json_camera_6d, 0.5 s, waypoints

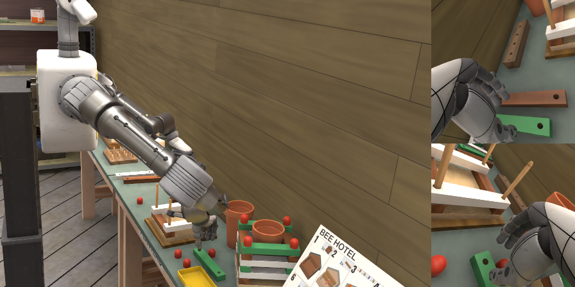R -47 341 1649, -3 90 43, 35 -40 85, 41, tips 14 22 134, 25 79 135, 6 79 135, -11 80 132. L -152 123 2102, -6 94 33, -90 -19 38, 41, tips 14 -22 134, 25 -79 135, 7 -79 135, -11 -80 131. Camera 926, 7 -94 -33
{"right": {"position": [-0.047, 0.341, 1.649], "rotation": [-0.936, -0.176, 0.306, 0.352, -0.399, 0.847], "gripper": 0.041, "thumb": [0.014, 0.022, 0.134], "index": [0.025, 0.079, 0.135], "middle": [0.006, 0.079, 0.135], "ring": [-0.011, 0.080, 0.132]}, "left": {"position": [-0.152, 0.123, 2.102], "rotation": [-0.425, 0.270, -0.864, -0.903, -0.194, 0.384], "gripper": 0.041, "thumb": [0.014, -0.022, 0.134], "index": [0.025, -0.079, 0.135], "middle": [0.007, -0.079, 0.135], "ring": [-0.011, -0.080, 0.131]}}

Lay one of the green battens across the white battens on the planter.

{"right": {"position": [-0.028, 0.361, 1.608], "rotation": [-0.566, -0.306, 0.766, 0.823, -0.148, 0.549], "gripper": 0.041, "thumb": [0.014, 0.022, 0.134], "index": [0.025, 0.079, 0.135], "middle": [0.006, 0.079, 0.135], "ring": [-0.011, 0.079, 0.131]}, "left": {"position": [-0.152, 0.123, 2.103], "rotation": [-0.426, 0.270, -0.864, -0.903, -0.195, 0.384], "gripper": 0.041, "thumb": [0.014, -0.022, 0.134], "index": [0.025, -0.080, 0.135], "middle": [0.006, -0.079, 0.135], "ring": [-0.011, -0.080, 0.131]}}
